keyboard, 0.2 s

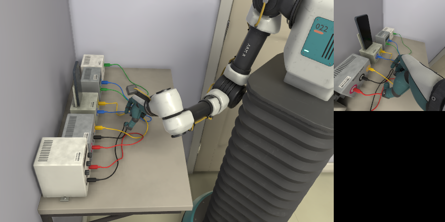R -80 676 730, -52 85 -7, -12 0 99, 30, tips 16 16 109, 16 79 111, 6 44 74, -10 40 66, -22 39 59. Base. Camera 786, 6 65 76, 100 -9 0

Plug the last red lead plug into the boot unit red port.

> d24 r11 w28 k1 q4 j6 z3 thumb 0 -2 0
